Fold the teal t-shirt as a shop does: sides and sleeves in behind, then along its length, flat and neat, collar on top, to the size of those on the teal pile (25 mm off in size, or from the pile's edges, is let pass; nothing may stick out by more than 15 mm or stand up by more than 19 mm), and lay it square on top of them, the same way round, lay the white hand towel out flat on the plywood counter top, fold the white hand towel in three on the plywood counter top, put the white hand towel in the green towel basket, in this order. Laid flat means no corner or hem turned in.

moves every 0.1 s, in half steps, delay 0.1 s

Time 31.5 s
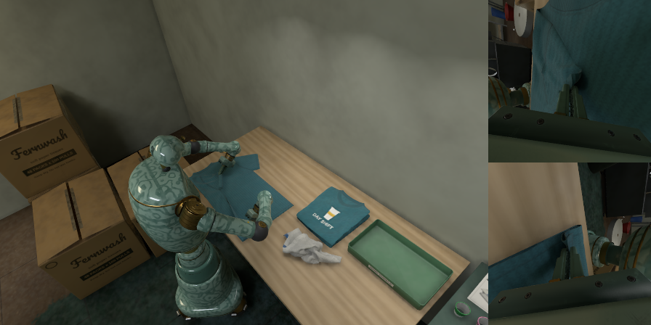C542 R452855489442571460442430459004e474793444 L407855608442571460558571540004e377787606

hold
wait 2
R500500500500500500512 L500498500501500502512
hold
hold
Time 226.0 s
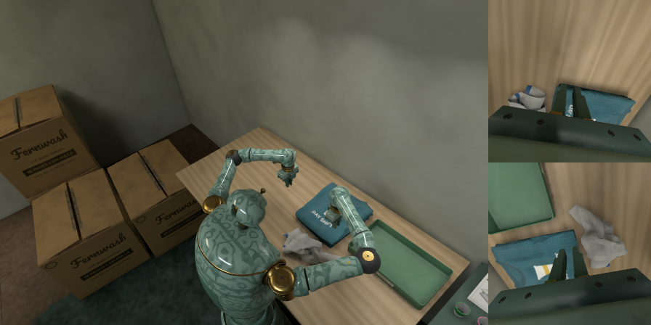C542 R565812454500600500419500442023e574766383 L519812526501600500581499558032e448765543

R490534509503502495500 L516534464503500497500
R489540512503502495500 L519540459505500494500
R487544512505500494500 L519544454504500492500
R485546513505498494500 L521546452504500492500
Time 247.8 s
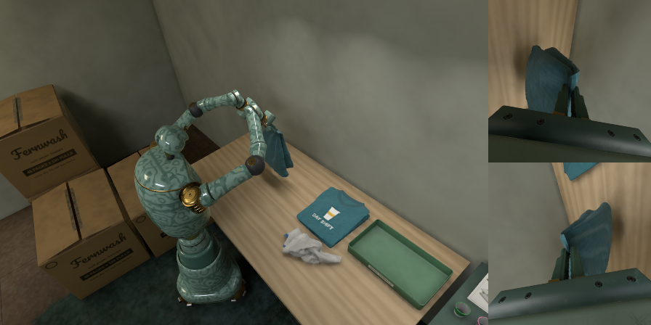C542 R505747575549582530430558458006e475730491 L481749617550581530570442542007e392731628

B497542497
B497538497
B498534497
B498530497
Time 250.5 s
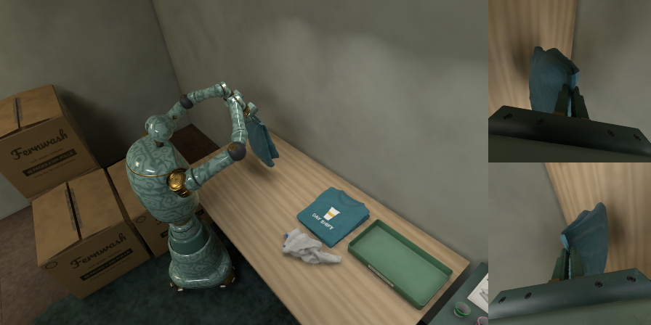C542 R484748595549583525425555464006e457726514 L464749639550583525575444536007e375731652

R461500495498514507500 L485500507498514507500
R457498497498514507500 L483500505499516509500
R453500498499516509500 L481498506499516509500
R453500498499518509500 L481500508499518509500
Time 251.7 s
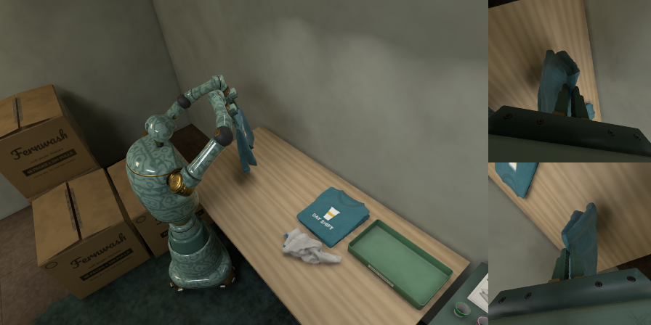C542 R452749595536593504407536499005e442708524 L452750644536593504593464501007e370734658

R439502506498522513500 L474502504498522513500
R440502508498524513500 L476502503498522513500
R438504509497524511500 L476504503499524511500
R438504511501524510500 L476504503501524510500
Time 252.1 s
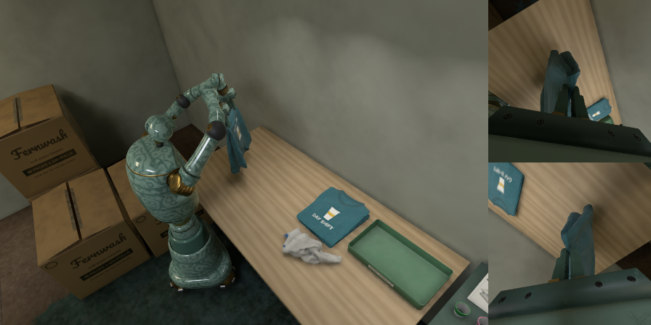C542 R439750597527596496405528515005e434704529 L447751645527596496595472485007e369733658

R439504513505526509500e476492518 L473504502503526510500
R439504513504526507500e493512523 L475504499504526507500
R439504513504526507500e508532531 L475506501504526507500
R440508516505526509500e514546538 L475508501505526509500
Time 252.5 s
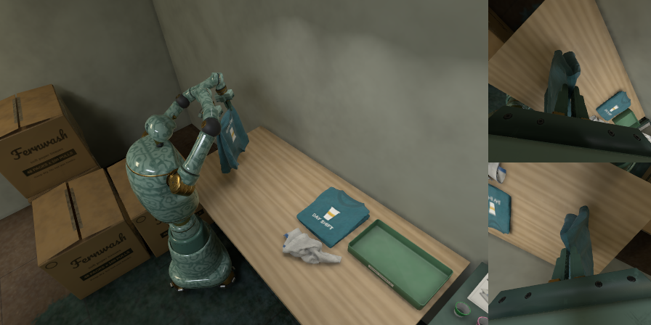C542 R425751600521598494408521534005e432706535 L441753646521598494592479466007e367734660

R443510518507524508500e507540536 L477508499505524509500
R445510517506524506500e495526531 L477508499504524507500
R443508518504524507500e489526533 L475508499504524507500
R443508518504524507500e486524536 L475508499504524507500
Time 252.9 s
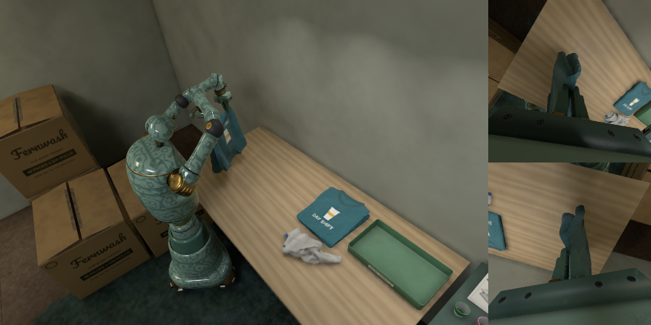C542 R413753604514599495415515551005e431713543 L436755646514599495585485449007e365735661

R447510518504522507500e482514529 L479508498504522507500
R450510520504522507500e477506522 L480510498504522505500e488492508
R450510520504522505500 L479510498504520505500e485492507
R452508519504520505500 L479508498504520505500e485488505
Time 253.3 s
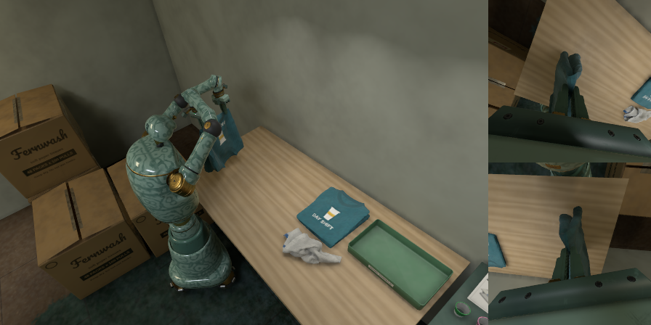C542 R401755609508600496425509566005e426715548 L431758646509600496575491435007e363734663

R455508518504518505500 L480508496504520505500e487490504
R460508519504518505500 L482506495504518505500e490492503
R462510518504516505500 L484508496502516506500e492494502
R464508518504514505500 L485508498502514506500e494494502
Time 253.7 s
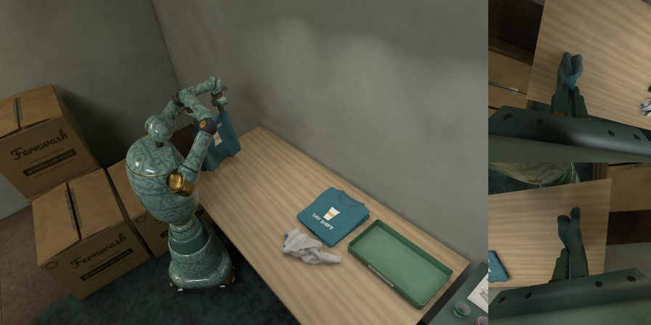C542 R391758613504600497435505576005e421715552 L427760645504600498565496424007e360732663

R467506514504514505500 L484506496504514505500e492496502
R471506513503514503500 L486504496503514503500e492496502
R474506512503512503500 L489504497501512504500
R483502507 L493502498501506502500
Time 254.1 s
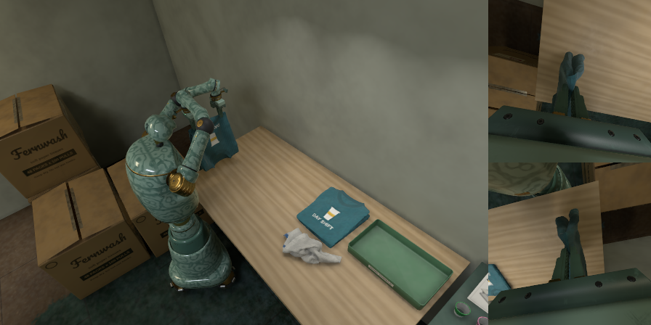C542 R385759617501600499443501582005e417716555 L424761645501600500557499418007e359731664

hold
hold
R499500498
hold
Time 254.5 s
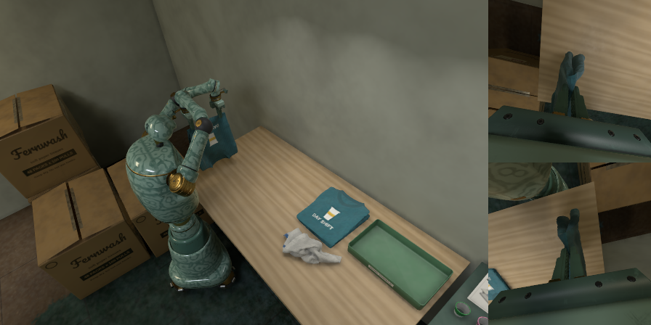C542 R383760618500600500444500583005e417716555 L424762645500600500556500417007e358731664

hold
hold
R499498498
hold
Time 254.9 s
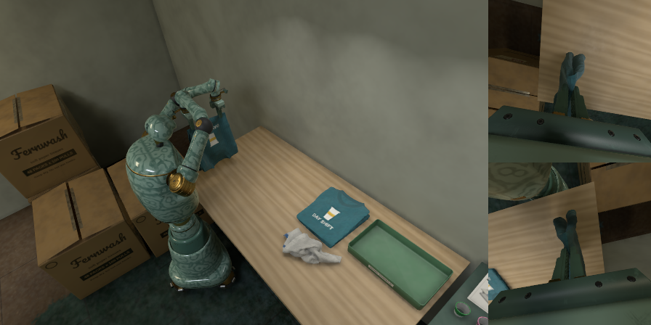C542 R383760618500600500444500583005e417716555 L424762645500600500556500417007e359731664

hold
hold
hold
hold
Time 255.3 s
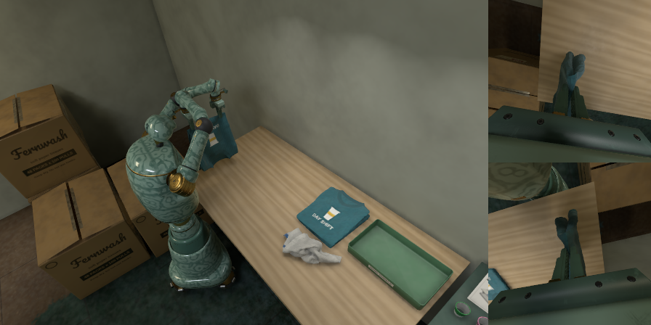C542 R383760618500600500444500583005e417716555 L424762645500600500556500417007e359731664

hold
hold
hold
hold
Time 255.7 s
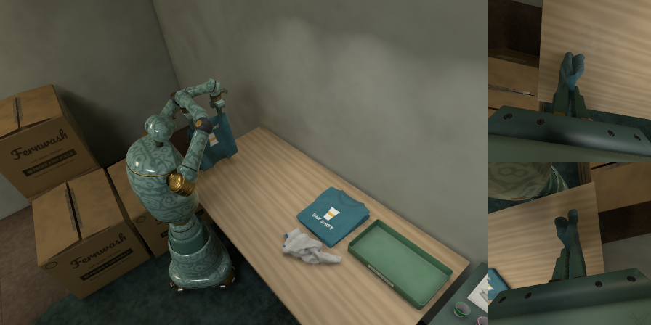C542 R383760618500600500444500583005e417716555 L424762645500600500556500417007e359731664

hold
hold
hold
hold
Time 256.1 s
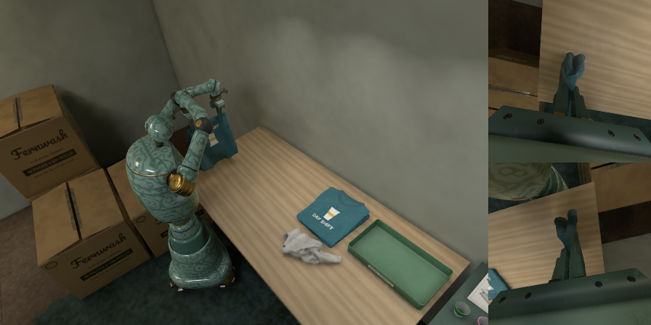C542 R383760618500600500444500583005e417716555 L424762645500600500556500417007e359731664

hold
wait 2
R498514501 L498514501
R498530501 L498532501
R498540501 L500540500
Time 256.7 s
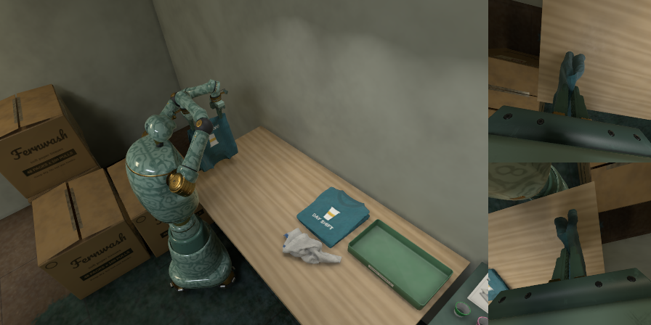C542 R383763618500600500444500583005e418718555 L424765645500600500556500417007e358734665

R499542498 L500540500
R502542493 L503542495
R507544489503502501500 L505544488503500501500
R514544479 L514546477
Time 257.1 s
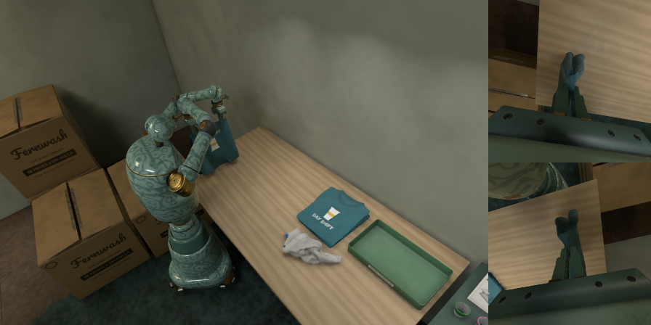C542 R384773617500600501444500583005e422722556 L424775644500600500556501417007e359740666

R521546466503500501500 L522546468503502501500
R524546463 L522546464503502501500
R524546461501500502500e551532476 L524548461503500501500
R523546459501500502500 L525546459
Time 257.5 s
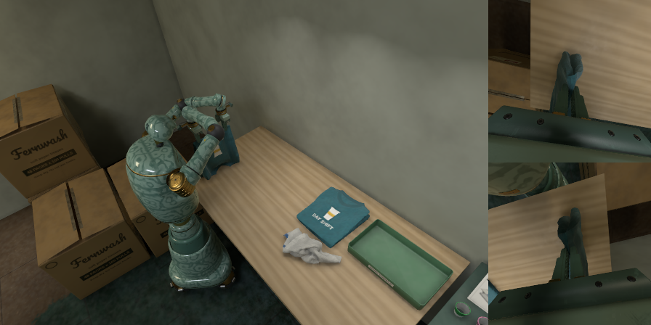C542 R389784610499600502444498583005e433728551 L429786637498600502556503417007e366746663

R526548456501500502500 L526548456503500501500
R529548453501500502500 L528548454
R531548453503500501500 L531548453
R531548453 L531548453502500499500
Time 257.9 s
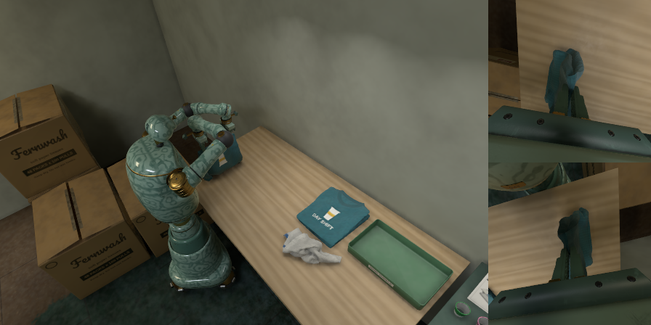C542 R396795600498600504444495583005e444734543 L436797627497600503556504417007e374753658

R529548453501500502500 L529548453503500501500
R528548454501500502500 L528548456
R528548456503500501500e536542460 L528548456503502501500
R527546458e536544455 L527546458
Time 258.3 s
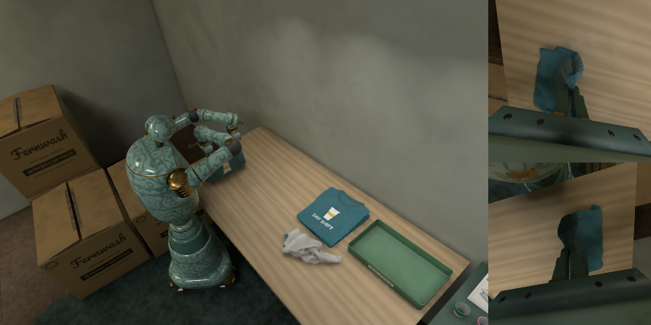C542 R402806590496600505444494583005e453742534 L443808617496600505555506417007e382759650

R527544458503502501500 L525544459502500499500
R526542461 L524542461504500499500
R522540464501500502500 L522538464504500501500
R522538464 L523536466
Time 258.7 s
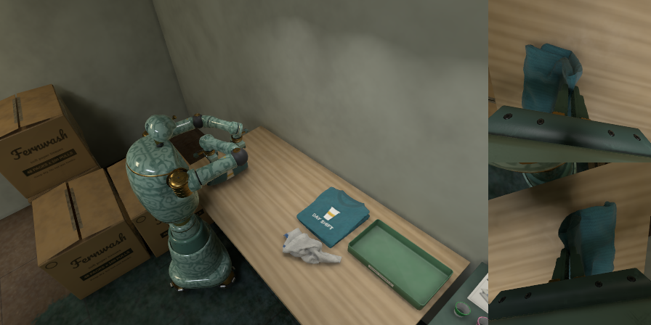C542 R408816581495600507445492583005e458751525 L448817608495600507556509417007e389765641

R521534466503500501500 L521536466
R518532471 L518532469502500499500
R517530474 L515528474
R514526477503500501500 L514524477502502499500
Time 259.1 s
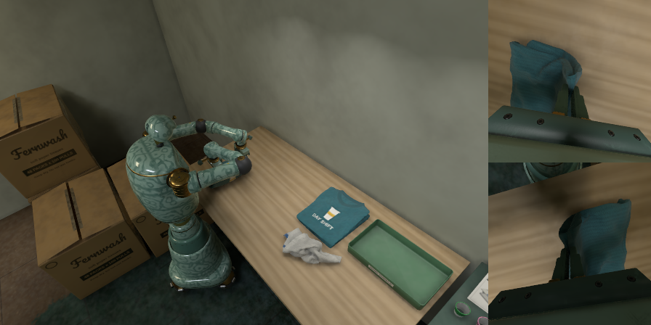C542 R413823574494600508445490583005e462757516 L453825602494600508556510418007e393769633

R511520480 L512520479
R507512487 L507512487
L501502497500500500500
hold
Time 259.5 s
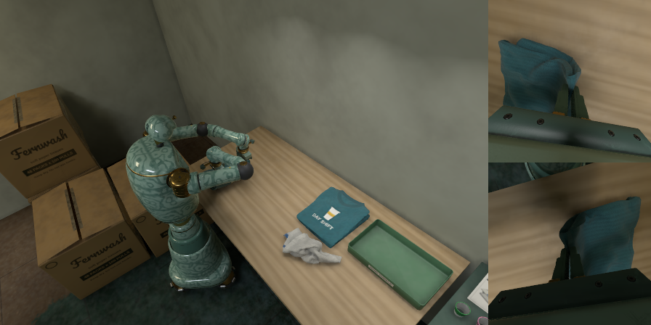C542 R414826572494599509445489583005e463759512 L455828599494599509555510417007e394771629

hold
hold
hold
hold
hold
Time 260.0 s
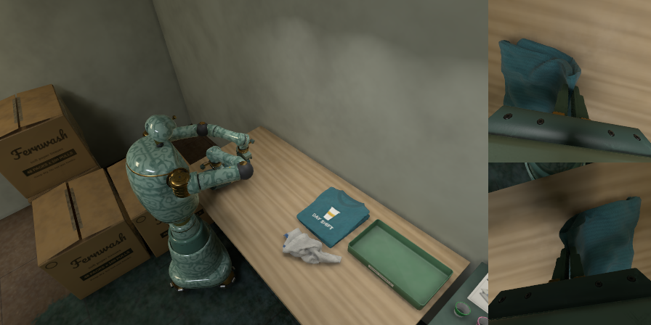C542 R414826572494599509445489583005e463759512 L455828599494599508555510417007e394771629

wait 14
R507510487 L507510487503500501500
R516522476 L515522474
R522532468503500501500 L521530466503500501500
R521538466e504540446 L521536466
